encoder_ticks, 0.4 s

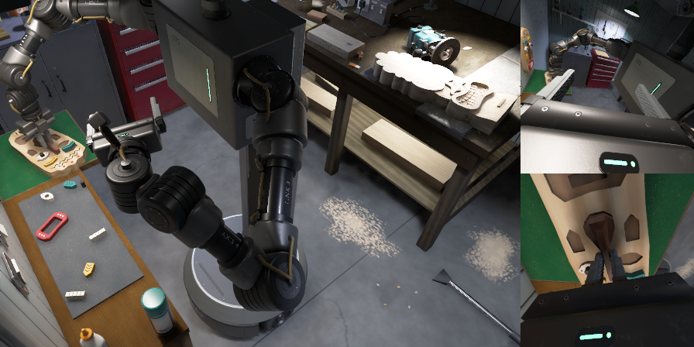R joints 82 57 -119 79 -54 2 5, 484 -522 57, 0 0 -100, -95 -32 0, 14. L joints 56 47 -21 126 -50 47 -83, 360 131 549, -35 -94 -7, -93 34 12, 110. Torso joints 816. Base. Camera 534 790 1056, -42 -53 -74, -79 61 0
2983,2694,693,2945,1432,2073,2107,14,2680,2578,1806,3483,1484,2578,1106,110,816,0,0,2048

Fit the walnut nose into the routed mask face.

2978,2689,694,2936,1436,2075,2106,0,2680,2578,1806,3483,1484,2578,1106,110,816,0,0,2048
